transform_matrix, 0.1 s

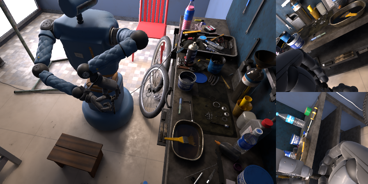R 504 310 85, -42 90 4, 81 40 -44, 0, tips 17 36 107, 24 52 109, 6 45 63, -14 43 56. L 507 304 134, 0 0 -100, 34 -94 0, 10, tips 17 -33 123, 25 -61 125, 6 -59 124, -13 -41 60. Camera 1057 563 876, -63 -13 -76, -20 98 0
right matrix: 0.410 0.807 -0.424 0.504 0.155 0.397 0.905 0.310 0.899 -0.437 0.038 0.085; gripper: 0.000; thumb: 0.017 0.036 0.107; index: 0.024 0.052 0.109; middle: 0.006 0.045 0.063; ring: -0.014 0.043 0.056
left matrix: 0.939 0.344 0.003 0.507 0.344 -0.939 0.001 0.304 0.003 0.000 -1.000 0.134; gripper: 0.010; thumb: 0.017 -0.033 0.123; index: 0.025 -0.061 0.125; middle: 0.006 -0.059 0.124; ring: -0.013 -0.041 0.060

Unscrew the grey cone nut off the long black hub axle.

right matrix: 0.410 0.807 -0.424 0.504 0.157 0.396 0.905 0.311 0.898 -0.438 0.036 0.085; thumb: 0.023 0.051 0.101; index: 0.023 0.033 0.090; ring: -0.013 0.043 0.056
left matrix: 0.948 0.319 0.002 0.508 0.319 -0.948 0.000 0.304 0.002 0.001 -1.000 0.133; gripper: 0.015; thumb: 0.017 -0.030 0.123; index: 0.025 -0.062 0.124; middle: 0.006 -0.062 0.124; ring: -0.013 -0.041 0.059
